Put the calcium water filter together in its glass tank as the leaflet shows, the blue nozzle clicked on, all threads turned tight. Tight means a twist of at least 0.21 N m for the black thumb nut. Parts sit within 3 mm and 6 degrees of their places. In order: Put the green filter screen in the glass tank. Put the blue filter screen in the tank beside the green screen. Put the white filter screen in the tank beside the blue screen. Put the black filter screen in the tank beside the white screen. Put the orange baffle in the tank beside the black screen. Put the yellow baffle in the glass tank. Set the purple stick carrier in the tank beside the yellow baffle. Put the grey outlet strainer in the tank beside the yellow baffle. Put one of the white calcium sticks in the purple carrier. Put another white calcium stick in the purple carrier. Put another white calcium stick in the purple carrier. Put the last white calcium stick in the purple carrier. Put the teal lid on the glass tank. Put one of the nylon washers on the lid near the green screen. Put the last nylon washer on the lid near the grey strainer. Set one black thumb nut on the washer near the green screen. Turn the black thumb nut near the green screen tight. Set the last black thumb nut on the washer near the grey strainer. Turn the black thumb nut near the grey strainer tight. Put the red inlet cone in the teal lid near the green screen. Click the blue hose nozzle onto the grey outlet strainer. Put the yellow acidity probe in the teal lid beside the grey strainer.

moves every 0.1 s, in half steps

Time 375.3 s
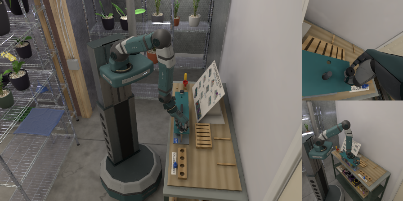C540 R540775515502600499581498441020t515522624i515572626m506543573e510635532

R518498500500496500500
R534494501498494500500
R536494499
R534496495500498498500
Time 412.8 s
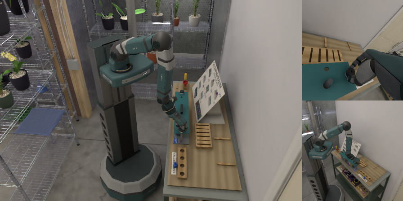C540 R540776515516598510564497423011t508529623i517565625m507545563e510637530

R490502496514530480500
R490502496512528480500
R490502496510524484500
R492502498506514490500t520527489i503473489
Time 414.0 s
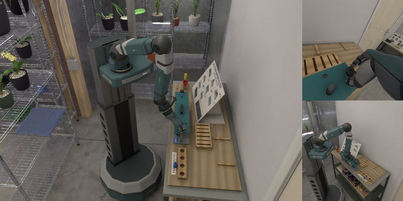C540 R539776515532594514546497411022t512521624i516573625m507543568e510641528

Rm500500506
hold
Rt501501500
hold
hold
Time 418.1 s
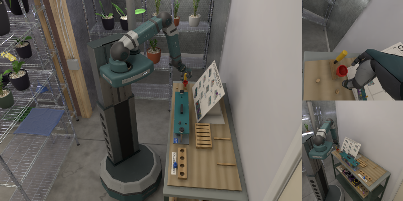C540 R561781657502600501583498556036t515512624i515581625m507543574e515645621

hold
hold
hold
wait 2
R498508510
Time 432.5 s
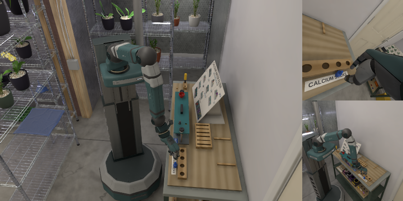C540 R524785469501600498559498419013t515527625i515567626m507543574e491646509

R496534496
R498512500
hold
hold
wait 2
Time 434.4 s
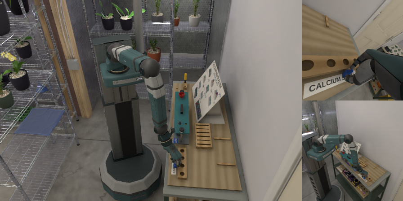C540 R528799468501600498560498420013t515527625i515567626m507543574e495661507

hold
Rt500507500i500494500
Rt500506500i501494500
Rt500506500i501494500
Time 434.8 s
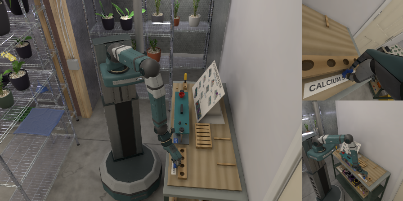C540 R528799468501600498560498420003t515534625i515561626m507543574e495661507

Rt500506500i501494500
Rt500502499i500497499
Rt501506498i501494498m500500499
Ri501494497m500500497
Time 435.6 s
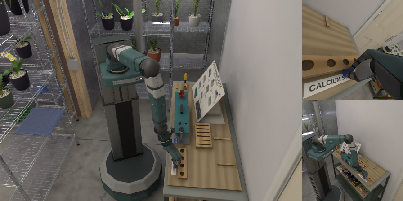C540 R528799468501600498560498420000t515537625i516559626m507543570e495661507

R498496500t501507498m500500497
R498480500
R500462500
R500458500m500501498
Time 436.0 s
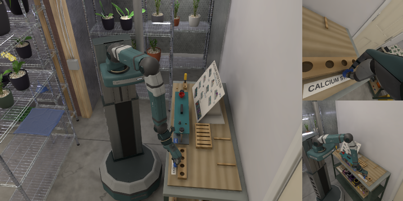C540 R528795468501600498560498420000t515537625i516559626m507543568e494658507

R500464500
R500462500
R500452502
R502430514500498500500
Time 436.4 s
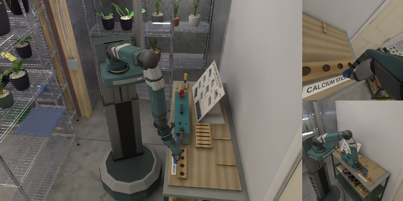C540 R528786468501600498560498420000t515537625i516559626m507545566e493649509

R505416532500494500500
R511428562500490500500
R514450590500484500500
R518466604500482500500
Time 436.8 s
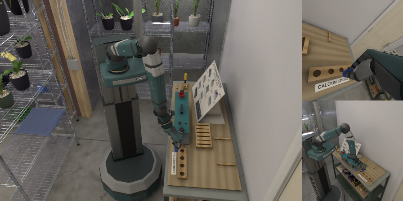C540 R530772480502600498565497424000t515537625i516559626m507545566e493635517

R520470608502480500500
R520472610502478500500
R520472610502478500500
R520472610502476500500
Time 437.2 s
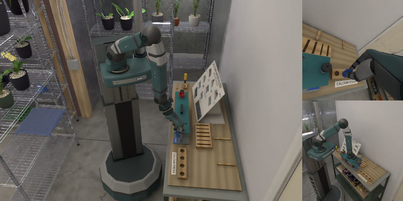C540 R533766503502600498576497435000t515537625i516558626m507545566e498627528

R520472608500476500500
R518474602500476500500
R516482590502478500500
R513504564502484500500
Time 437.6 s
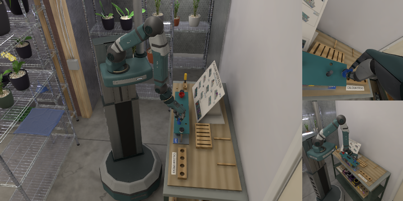C540 R536761523502600498586497449000t515537625i516558626m507545566e501621540

R509524538502492500500
R506522516t501506498i501494498m500500501
R502510506
Rm500499501
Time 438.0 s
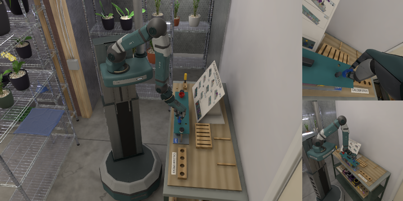C540 R537764528502600499588498452000t515537625i516558626m507545567e504624541

Rm500499501
hold
hold
hold
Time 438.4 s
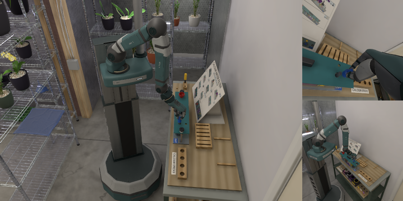C540 R537764528502600499588498452000t515537625i516558626m507544568e504624541

hold
R504506512502498498500
R505510524
R504510520502500498500
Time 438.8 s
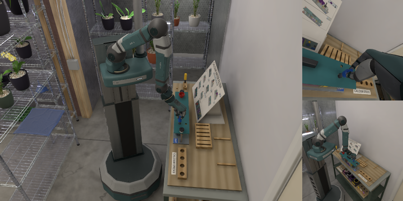C540 R538765531503600500588497453000t515537625i516558626m507544568e506625542

R502510508
R500510500
R500512500
R500508500500500500500
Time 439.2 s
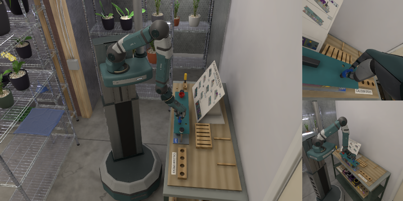C540 R538768531504600501588497452000t515537625i516558626m507544568e507628542

hold
hold
R500508500
R500516500
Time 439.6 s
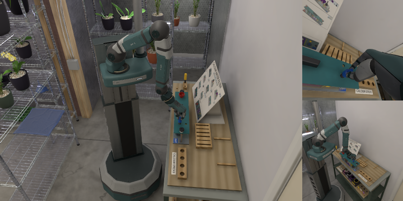C540 R538768531504600501588497452000t515537625i516558626m507544568e508628542

R500520500
R500522500
R498524500t501507498i501493498m500500499
R498528502t500508498i501492498
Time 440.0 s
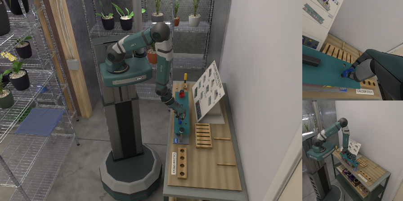C540 R538770531504600500588496452000t515537624i516558625m507544567e509630541

Rt500509498m500501498
R500522500t501510497i502490497m500500497
hold
Rt501508498i501492498m500500498
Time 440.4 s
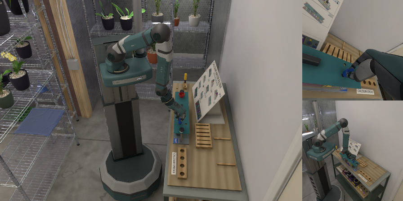C540 R538771531504600500588496452000t515537625i516558626m507544564e510631541

hold
R500512502
R498506502
R498500500m500500501
R498496500t501506498i501494498
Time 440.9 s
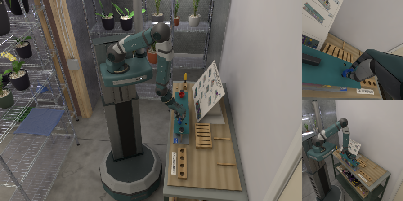C540 R538771531504600501588497452000t515537625i516558626m507544564e509631541

R500496500t500502499i500498499
R500496500t500499500i500501500m500500499
Rt500497500i500503500m500500499
Rt500495500i499505500
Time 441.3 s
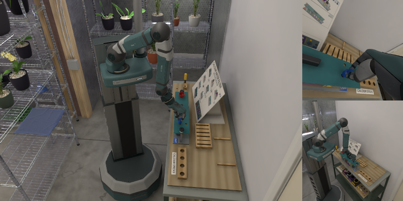C540 R538770531503600501588497452002t514535625i516560626m507544564e509630541

Rt500491499i499508499m500499504
Rt501494500i500505500m500500505
Ri500502500m500500504
Rm499498504
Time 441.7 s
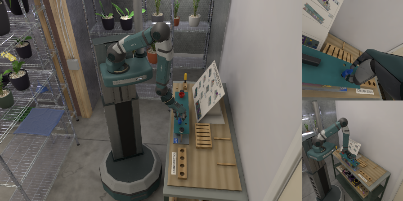C540 R538770531503600501588497452012t515528625i515566626m507544568e509630541

Rm499498504
hold
Rm500500502
Rm500501502
R500498500
R500482500
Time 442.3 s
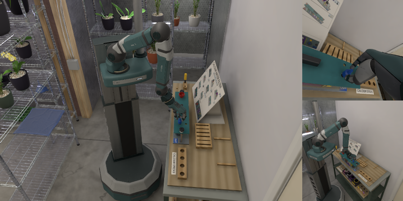C540 R538770531503600501588497452011t515528625i515566626m506542573e509630541

R500466502m500501501
R502468508500498500500m500501501
R508478518500494500500t500495500i500505500
R521492540500486500500t500494500i500506500
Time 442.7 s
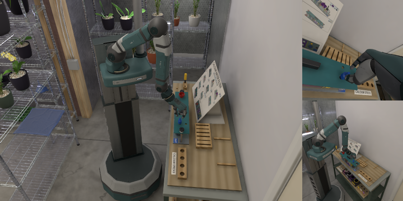C540 R539764533504600501589497454012t515527625i515566626m506543574e506624544

R533502565500480500500
R542506587500474500500
R548506601500470500500
R550506607500468500500
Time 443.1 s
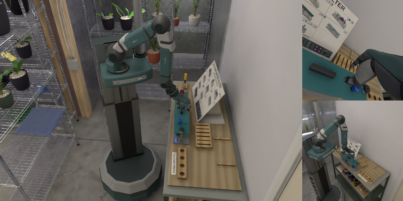C540 R547765549503600501595497470020t515522625i515571626m506543574e511625555

R550506607500468500500
R550506609500470500500
R552506609500470500500
R550506609500472500500
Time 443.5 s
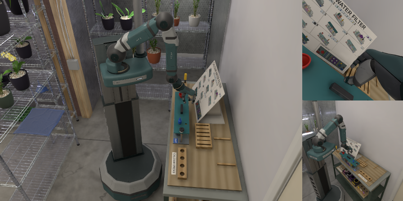C540 R557766570502600501600498492020t515522625i515572626m506543574e514627569

R550508609500474500500
R550508609500474498500
R550506607500476498500
R548506607500478500500
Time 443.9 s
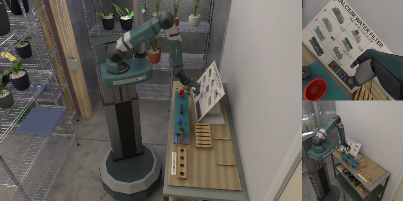C540 R568768592503600501599497511020t515522625i515572626m506543574e516631582

R548506607500478500500
R550506609500478498500
R548504605500480498500
R538504587500486500500
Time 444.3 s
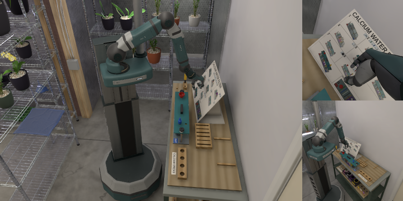C540 R578769614502600500596498526020t515522625i515572626m506543574e517636594

R529502565500490500500
R513502536
R504500516
hold
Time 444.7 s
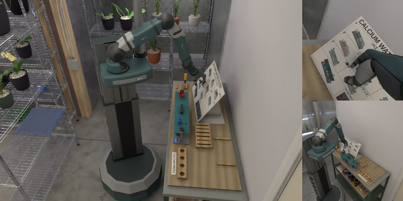C540 R582770622502600500595498531020t515522625i515572626m506543574e518638598

R500500500500500498500
hold
R498500500500500500500
B500500501
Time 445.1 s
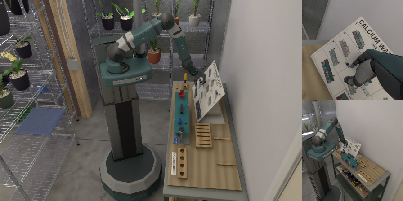C540 R582770623503600501595497531020t515522625i515572626m506543574e518639598

B500500509
B500500525
B500500543
R500500502 B500500557
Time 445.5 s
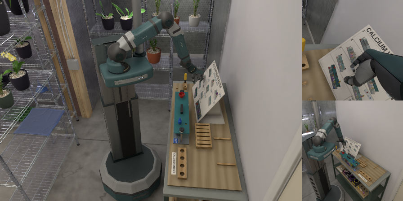C540 R578770635502600501592497539020t515522625i515572626m506543574e517639603

R500500502 B500500566
B500500569
R498498500 B500500566
B500500558
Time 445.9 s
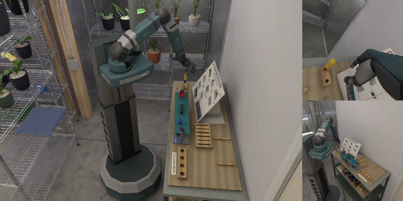C540 R568770658502600501584497554020t515522625i515572626m506543574e513639617

B500500545
R500500498 B500500528
R502500498
R502500496
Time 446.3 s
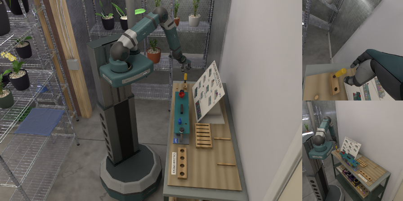C540 R561769669502600502579497562020t515522625i515572626m506543574e510638624

hold
hold
hold
hold
hold
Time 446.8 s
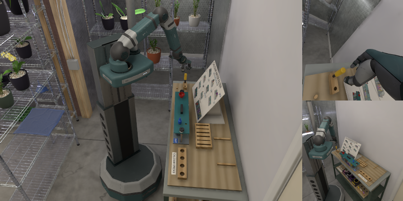C540 R562769669502600502579497561020t515522625i515572626m506543574e510638624

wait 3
R500502500
R500510510500498500500
R500520520
R500526520500498500500
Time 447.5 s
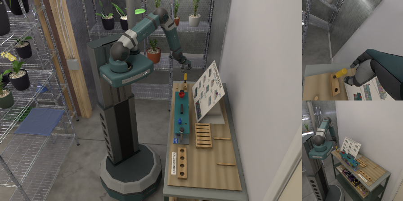C540 R562772671502600502578497562020t515522625i515572626m506543574e510641625

R502524514500498500500
R500526506
R500524502
R498522500
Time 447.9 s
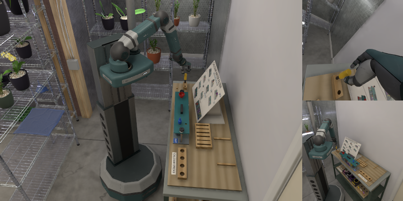C540 R562777673502600501578498563020t515522625i515572626m506543574e511646627

R500516500
R500510500
hold
hold
Rt500507500i500493500
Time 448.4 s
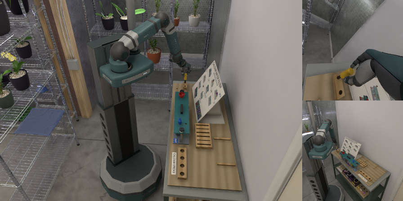C540 R562779673502600502578498563020t515522625i515572626m506543574e512648627

hold
Ri500493500
Rt500506500i500493500
Rt500505500i500493500
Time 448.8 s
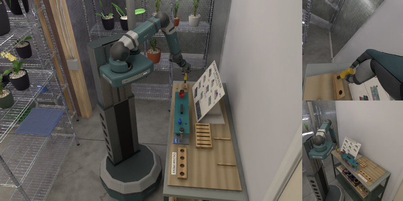C540 R562779673502600502578498563009t515529625i515564626m506543574e512648627

Rt500505500i501493500
Rt500504498i500495498
Rt500508497i501492497m500500497
Rt501508497
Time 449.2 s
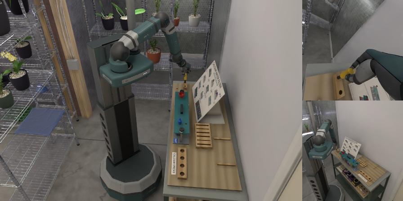C540 R562779673502600502578498563007t515530624i515561626m506544573e512648627

Rt501510498i502491498m500500497
Rt501509498m500500497
hold
Ri501491497m500500497
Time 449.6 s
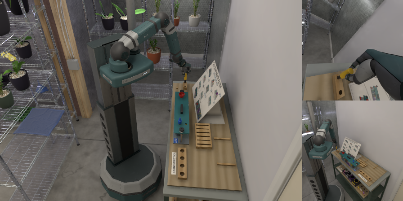C540 R562779673502600502578497563007t515531625i516561626m506544570e512648627

hold
Rm500500497
hold
R498498500m500500497
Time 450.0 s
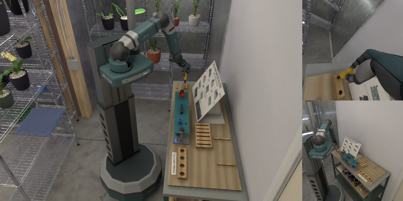C540 R562779673502600502578498563007t515530625i516561626m506544567e512648627

hold
hold
hold
R500478500
R500458500
